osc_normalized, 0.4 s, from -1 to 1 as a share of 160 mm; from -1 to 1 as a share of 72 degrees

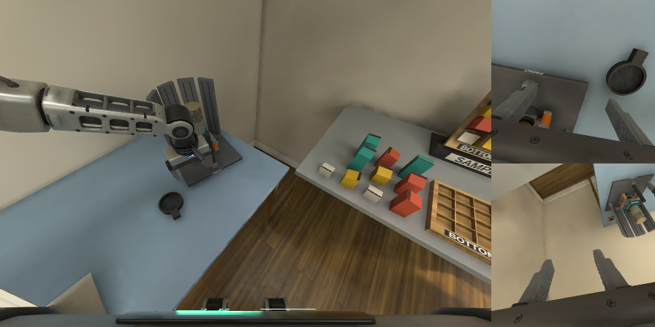R 537 -406 533, 53 46 -71, -65 76 1, 59. L 452 173 107, 12 10 -99, -56 83 1, 102. Base. Head 0 50. Camera 117 0 537, 64 0 -77, 0 -100 0

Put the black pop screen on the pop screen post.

[0.000, 0.000, 0.000, 0.000, 0.000, 0.000, -0.07, -0.201, 0.297, -0.106, -0.194, 0.288, -0.007, -0.89, 0.000, 0.000, 0.000, 0.000, 0.000]
